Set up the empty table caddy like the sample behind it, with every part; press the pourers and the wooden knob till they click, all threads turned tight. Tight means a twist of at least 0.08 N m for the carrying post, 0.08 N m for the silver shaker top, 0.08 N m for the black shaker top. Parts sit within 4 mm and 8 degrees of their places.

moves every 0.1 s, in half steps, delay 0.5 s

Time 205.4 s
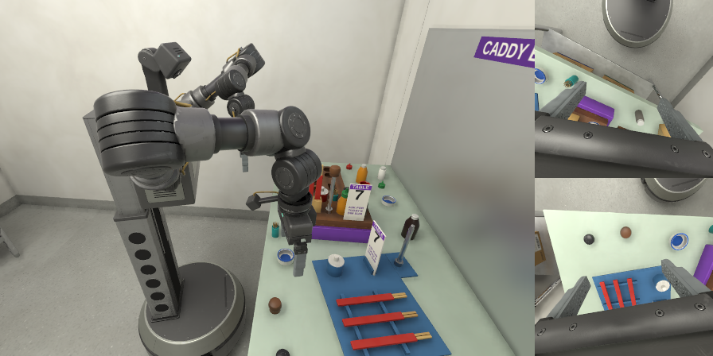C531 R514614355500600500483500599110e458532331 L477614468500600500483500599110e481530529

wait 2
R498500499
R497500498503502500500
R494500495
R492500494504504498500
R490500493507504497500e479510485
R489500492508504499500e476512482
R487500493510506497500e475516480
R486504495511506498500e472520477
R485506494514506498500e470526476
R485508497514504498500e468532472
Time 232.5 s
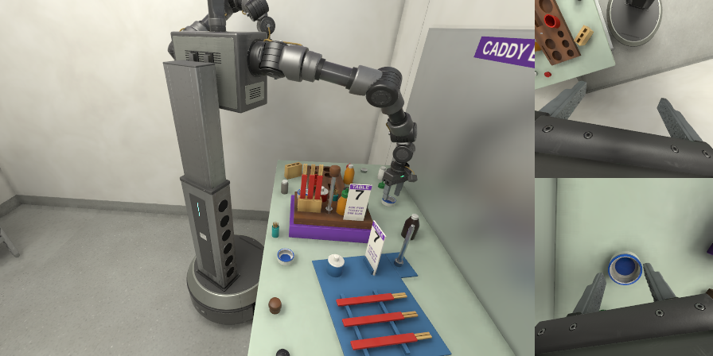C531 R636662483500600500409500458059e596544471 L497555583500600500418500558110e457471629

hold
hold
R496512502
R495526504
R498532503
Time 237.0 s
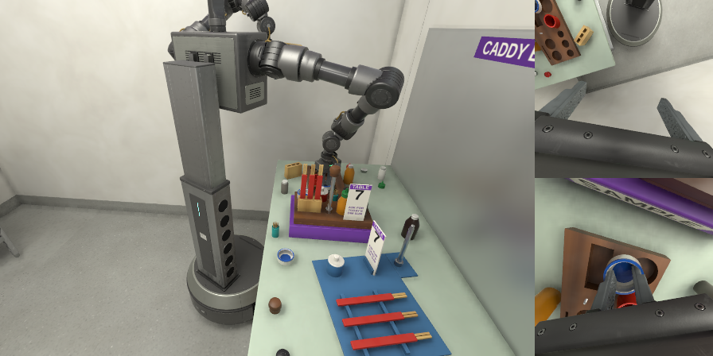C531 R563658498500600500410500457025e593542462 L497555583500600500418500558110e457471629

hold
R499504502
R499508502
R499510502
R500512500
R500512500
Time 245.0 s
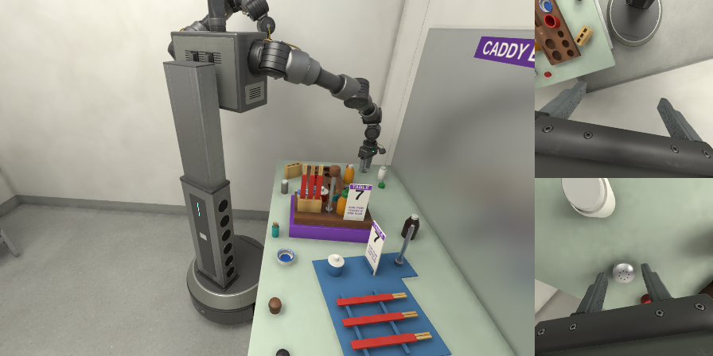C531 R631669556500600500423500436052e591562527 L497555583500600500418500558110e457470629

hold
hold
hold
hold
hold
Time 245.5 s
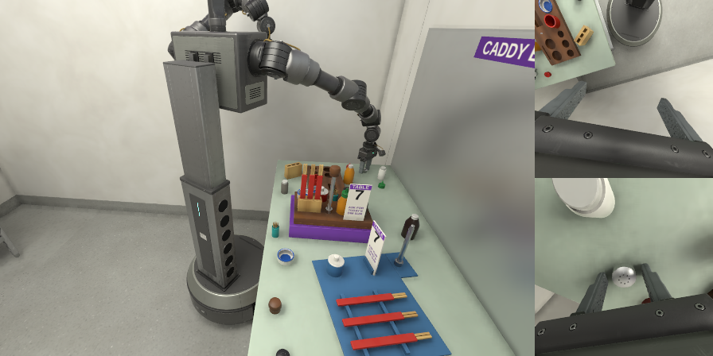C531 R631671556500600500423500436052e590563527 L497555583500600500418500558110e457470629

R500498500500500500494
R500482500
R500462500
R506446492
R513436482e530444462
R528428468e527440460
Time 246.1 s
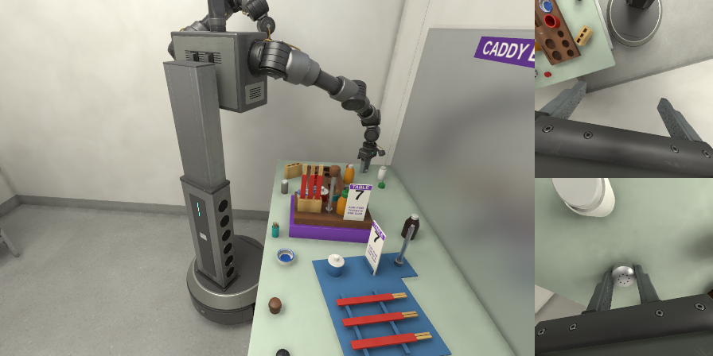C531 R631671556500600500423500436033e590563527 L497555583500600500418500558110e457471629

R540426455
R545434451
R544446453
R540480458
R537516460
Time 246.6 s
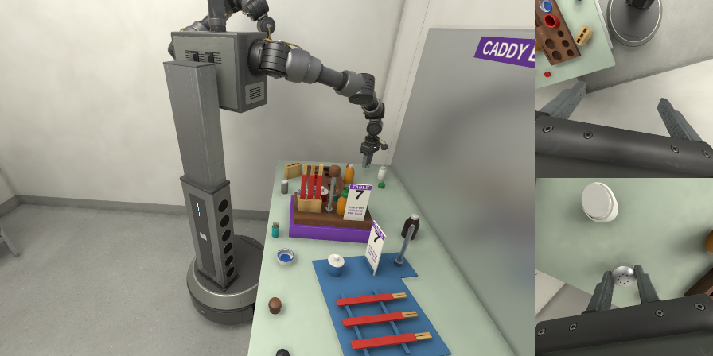C531 R633660555500600500423500436033e596554520 L497555583500600500418500558110e457471629

R526534472
R516534485
R507522493
hold
hold
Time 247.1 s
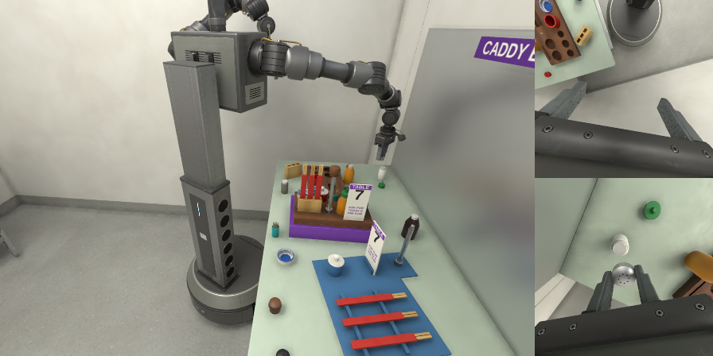C531 R645646541499600500423500436033e599546513 L497555583500600500418500558110e457471629

hold
hold
R500502503
R499506504
R496508505
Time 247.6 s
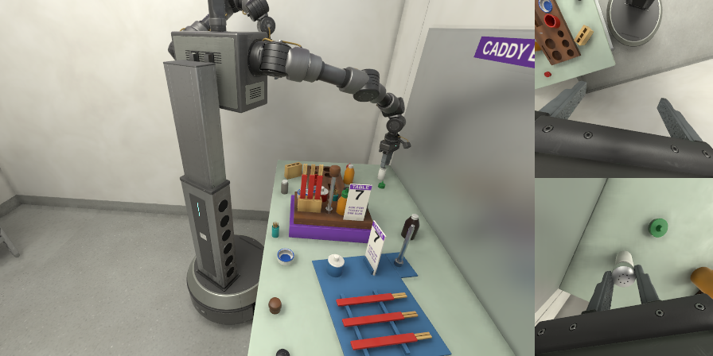C531 R648652538500600500423500436033e597551517 L497555583500600500418500558110e457470629

R498508503
R499510502
R499510502
R499510502
R500500500
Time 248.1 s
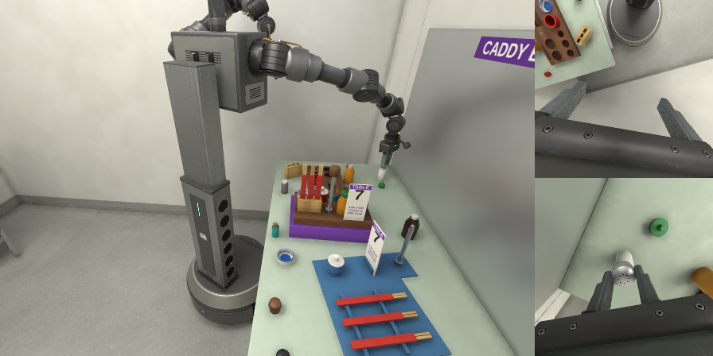C531 R648653538500600500423500436033e597552517 L497555583500600500418500558110e457470629

hold
hold
hold
hold
hold
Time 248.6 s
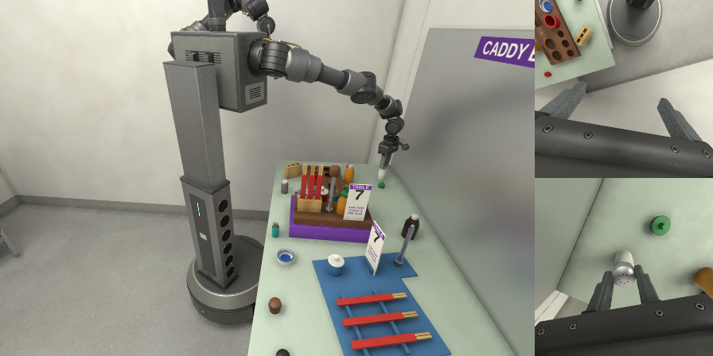C531 R648655539500600500423499436033e596554519 L497555583500600500418500558110e457470629

hold
R500498500
R500496500
R499494502
R499496504
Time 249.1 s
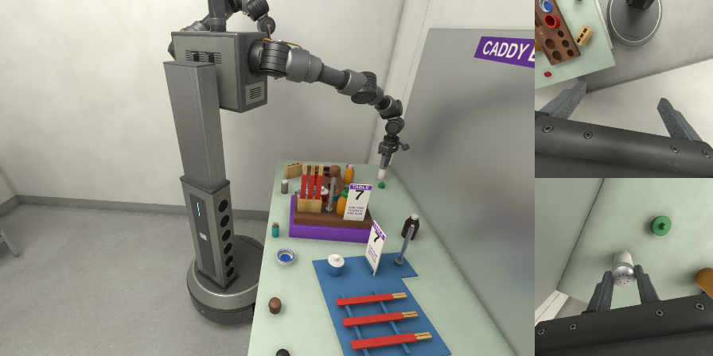C531 R648655539500600500423500436033e596554519 L497555583500600500418500558110e457470629

R499502504
R499508502
R500510500
hold
R500500500
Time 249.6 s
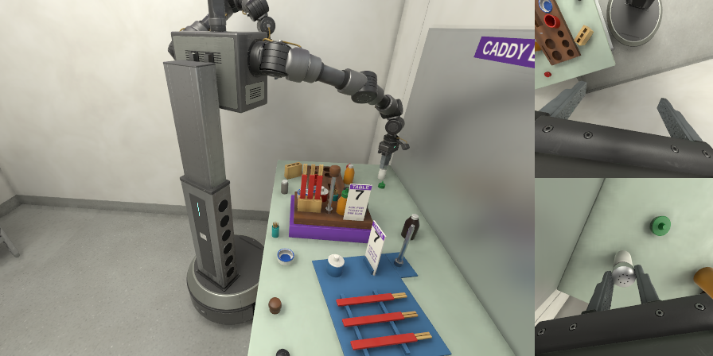C531 R648654539500600500423500436033e596553518 L497555583500600500418500558110e457470629

hold
hold
hold
hold
hold
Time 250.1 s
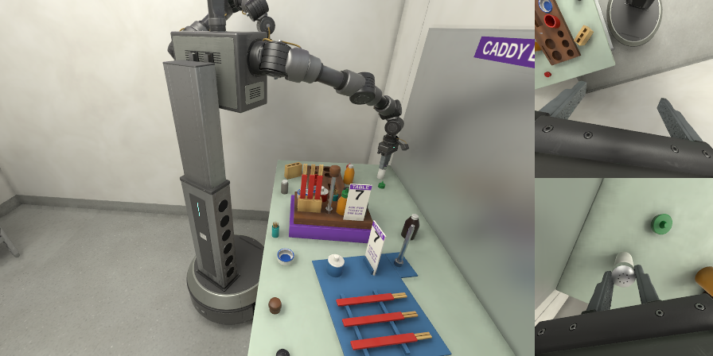C531 R648655540500600500423500436033e595555520 L497555583500600500418500558110e457470629

hold
R501504498
R501508498500508500500
R500508500500548500500
R502510501500592500500
R502510501500612500500
R500510500500616500500e485522521
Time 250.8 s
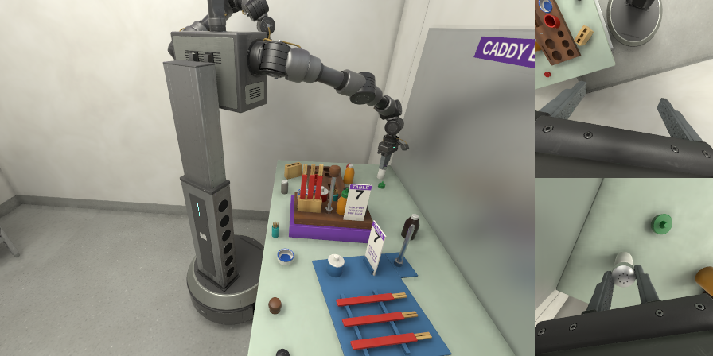C531 R648655540500600500423500436033e596555520 L497555583500600500418500558110e457470629

R500510500500616500500e495510504
R501510498500616500500e498506499
R502510497500614500500e500504497
R502510497500616500500e500504497
R502510497500618500500e498506499
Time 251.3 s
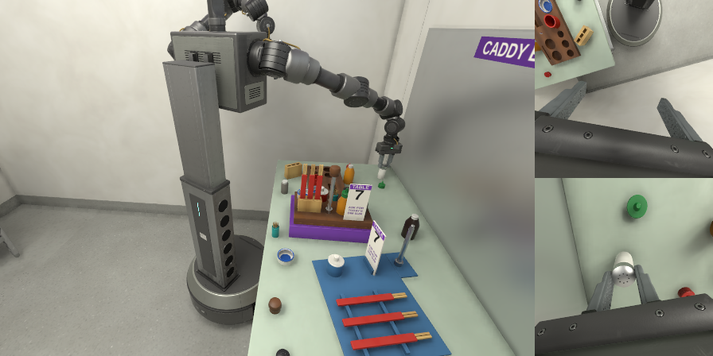C531 R648655540500600500400500497033e592560526 L497555583500600500418500558110e457470629

R500510497500618500500e500504497
R500510497500616500500e496508502
R500508497500608500500e494510505
R500504497500570500500e500502500
R500500497e505494489
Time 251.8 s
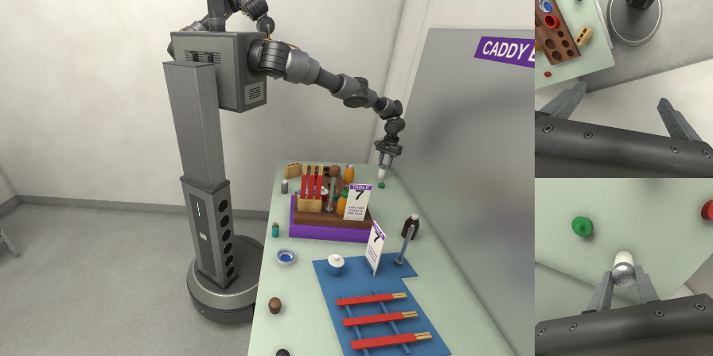C531 R648655540500600501460499592033e592560526 L496555583500600500418500558110e457471629

Re507492490
R500498500
hold
hold
hold
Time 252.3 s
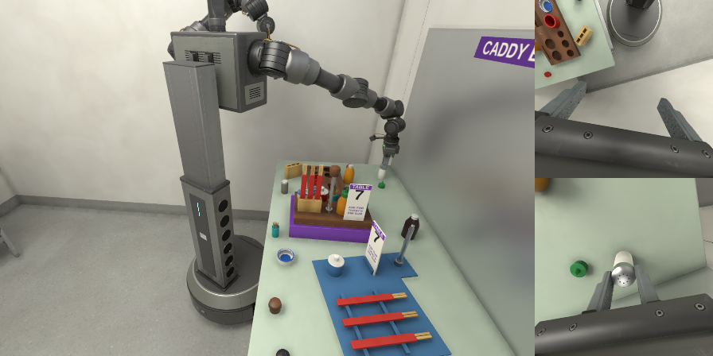C531 R648655539500600501532499595033e592560526 L497555583500600500418500558110e457471629

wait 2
R498482499 L500504507495492494460
R497464500500498500500 L499512514489482485460
R496456502500484500500 L498520526480470476460
R491460506500464500500 L500526534471460472460
R476460512500440500500 L502530538465456470470
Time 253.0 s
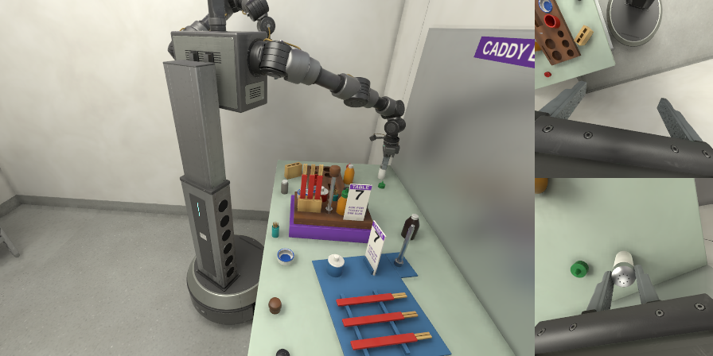C531 R648655539500600501532499595033e592560525 L497555583500600500418500558110e457470629

R462458522500422500500 L506534539461454469500
R448458527500410500500 L510534537455456470500
R441462531499404502500 L513534534453458473500
R437464533499404502500 L517532535450460476500
R437462536500404500500e506466482 L521532532446462479500
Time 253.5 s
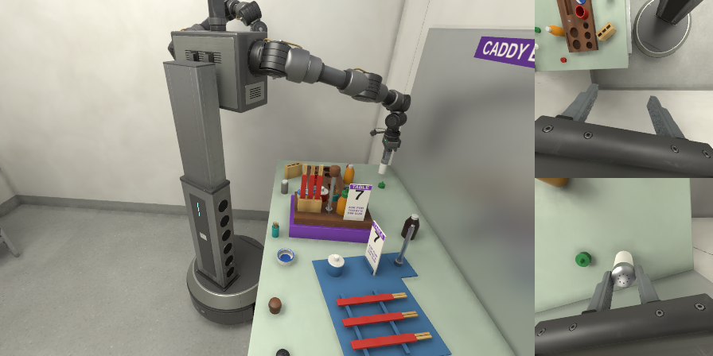C531 R646646541501600501506499600033e598550511 L498561590524596483408528528062e444484650

R438462534500406500500e508460496 L525530533444466479500
R435464535499404502500e505464506 L527530532442468481500
R437464533499404502500 L529530531438472483500
R437464533500402500500 L533528529436476483500
R438464534500404500500 L536526526435480485500e456608473
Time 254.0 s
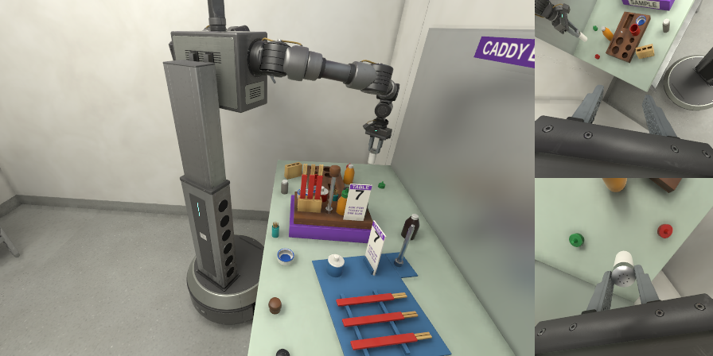C531 R633636548501600500433500574033e601543502 L501569598553575461415549479061e423512667

R439464533499406502500 L537526524436484486500
R440462535499404502500 L536524521439488488500
R438464534500404500500e501462530 L532522518444492489500
R438464534500404500500e500452534 L523516512458496490500
R437462533499404502500e496452539 L514510508473498493500
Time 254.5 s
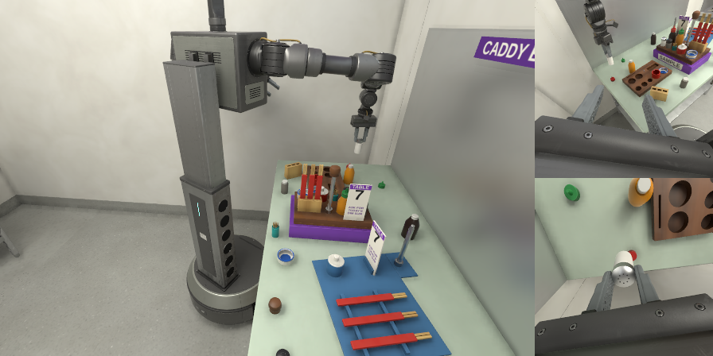C531 R614625558501600501402501483033e602533503 L510578607576534445436530430061e398553666

R437462533499404502500e495460538 L506504502487500498500
R438462534500404500500e493466537
R440462535500404500500e489462546
R438462534500404500500e484452553 L500498500
R437464533502402501500e482454549
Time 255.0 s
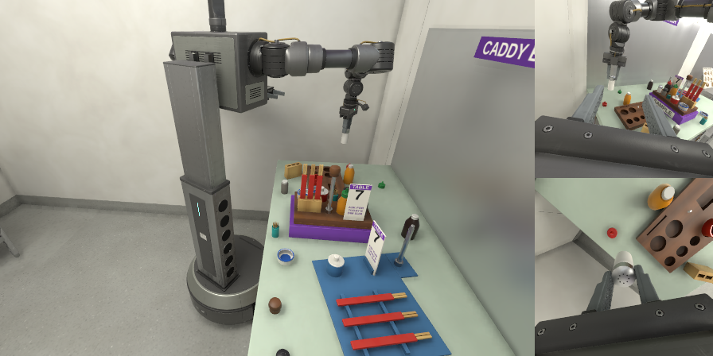C531 R597615568501600500453500411033e602523511 L518583612582501442442501418061e397572658

R437464533499404502500
R438462534499404502500
R438462534500402500500
R438462534502404501500e473464547
R439462533500404500500e470462548
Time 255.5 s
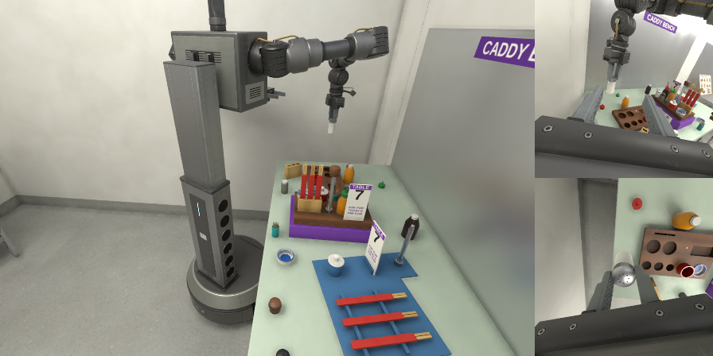C531 R580605577501600501542500409033e598512524 L518583612581500442442500419061e398573658

R439462533500404500500e468464548
R438462534500404500500e466464547
R437464536499404502500e463464547
R442466532500410500500e461464543
R464478519502444501500
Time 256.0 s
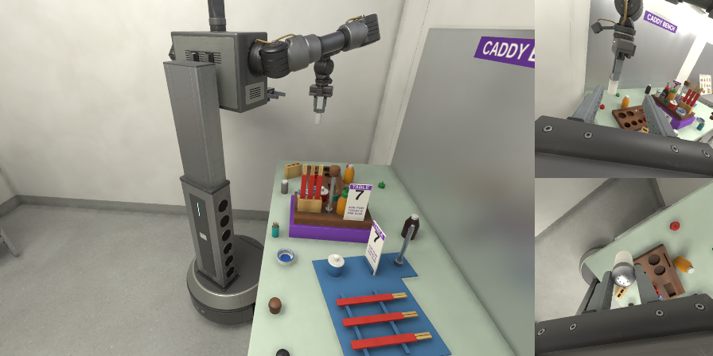C531 R564595586500600500598500478033e591502537 L518583612581500442442500419061e398573658

hold
hold
hold
hold
R499500502
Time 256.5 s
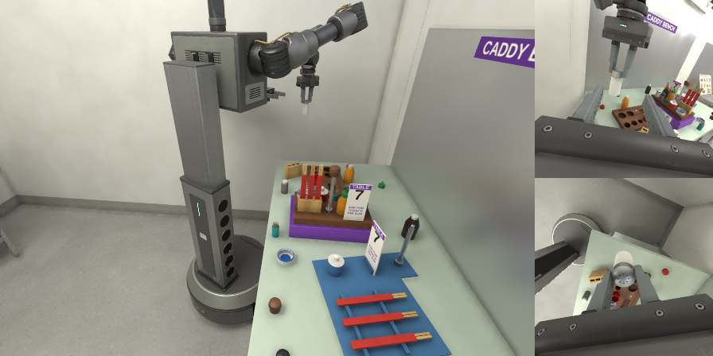C531 R549586594501600500584499554033e582494548 L518583612581500442442500419061e398573658

R496500502
R496500502
hold
hold
R476482512500458500500
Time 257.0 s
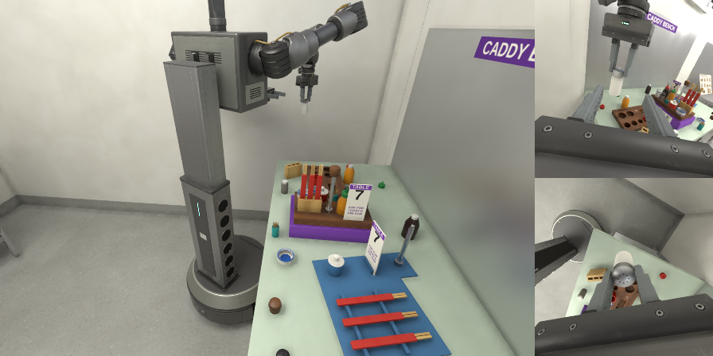C531 R549586594500600500584500554033e583494548 L518583612581500442442500419061e398573658

R448466527500418500500
R437460533498404499500 L497498500
R435460535500404500500
R442464532500410500500e449464532
R450468528502418501500e451466526
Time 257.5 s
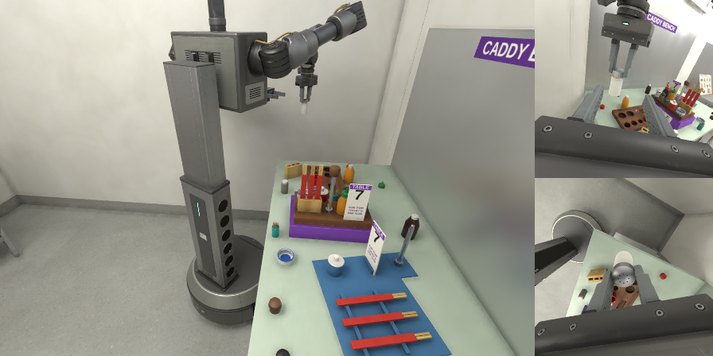C531 R548586595500600500582500557033e582494549 L518583612581500442442500419061e398573658

R464478519502440501500e464476519
R475486511500462500500 L502500497
R486494505500480500500 L513500489
L527500480
L540500472
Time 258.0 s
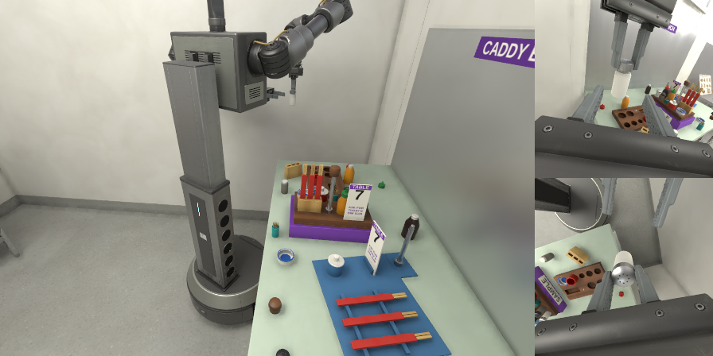C531 R531575604500600500502500600033e568483560 L518583612581500442442500419061e398573658

L544500470
L537500473
L527500480
L511500491
hold
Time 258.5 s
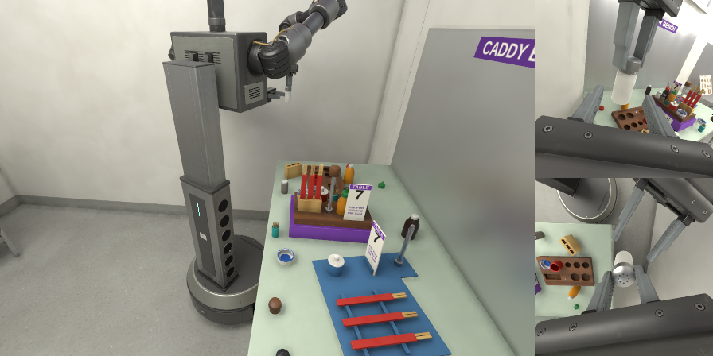C531 R527574606500600500483500599033e565482561 L523583608581500442442500419061e403575657

L498498499
hold
hold
hold
R501498498 L501500498
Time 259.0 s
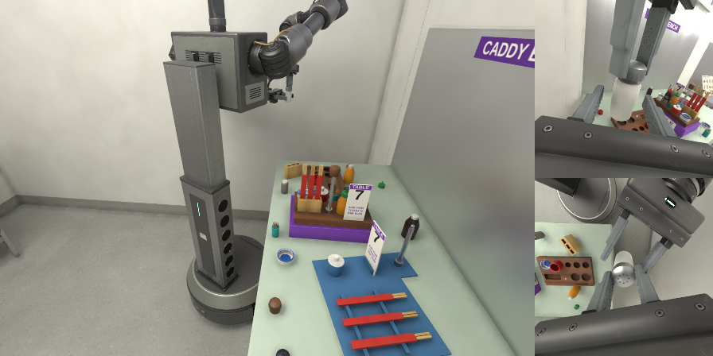C531 R527574606500600500484500599033e565482561 L529583604581500442442500419061e410576656

R501498498
hold
hold
L500500500500500500466
hold
hold
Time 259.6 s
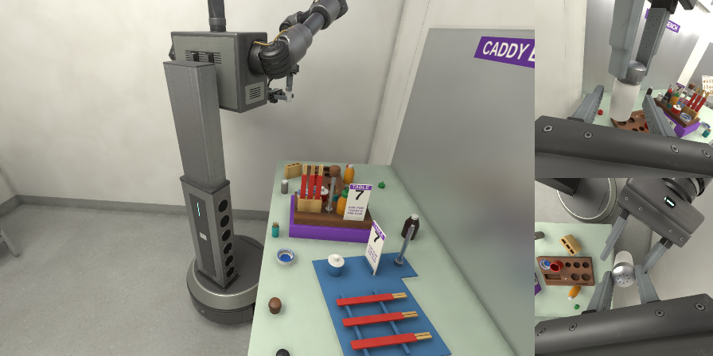C531 R528574606500600500484500599033e565482561 L529583604581500442442500419061e410576656

hold
hold
hold
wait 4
R500500500500524500500 L501500498500500500493
R500500500500570500500 L501500498500500500504
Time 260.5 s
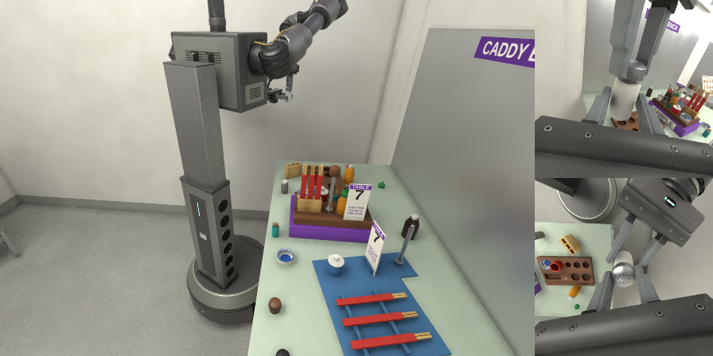C531 R528573606500600500484500599033e565481561 L529583604581500442442500419034e410576656

R500500500500602500500
R500500500500612500500
R500500497500612500500 L500500497501500498500
R500500497500614500500e498496499
R498498499499614502500e492486497
R498498499499614502500 L498498499
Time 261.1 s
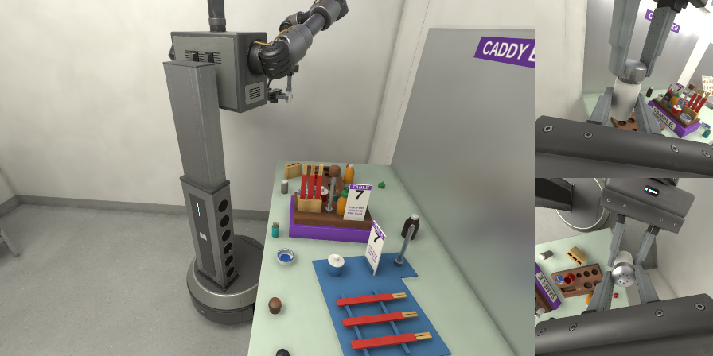C531 R528574606500600500528500596033e566484561 L530583604582500442442500418033e410576656

R497498500499614502500
R500500500499612502500e497496500
R500500500499612502500e494488498
R498498499500612500500
R498498499500612500500
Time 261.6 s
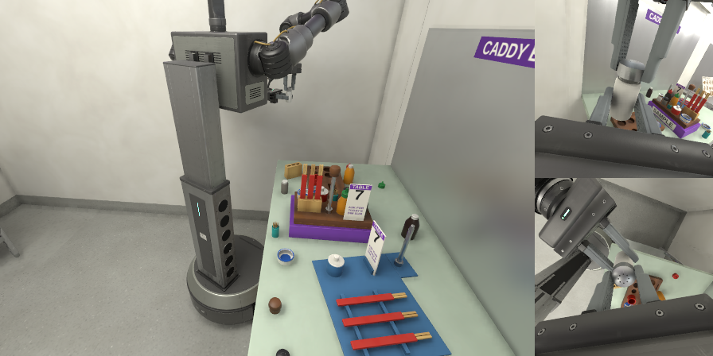C531 R528574605500600500595500532033e566484561 L530583604582500442442499418033e410577656

R500500500499614502500e498496499
R502500501499614502500
R500500500500614500500e500502500
R500500500500612500500
R500498500500614500500e496494499
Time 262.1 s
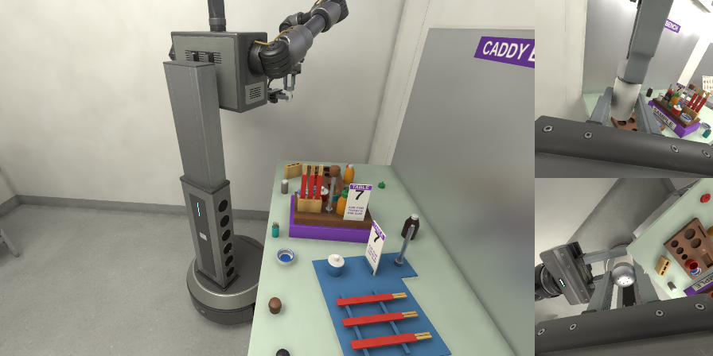C531 R527574605501600500575500433033e566484562 L530583604582500442442500418033e410576656

R500500500500614500500e492490501
R500500500497614500500
R500500500499612502500e503508502
R502500501499612502500e497492498
R501500498499612502500
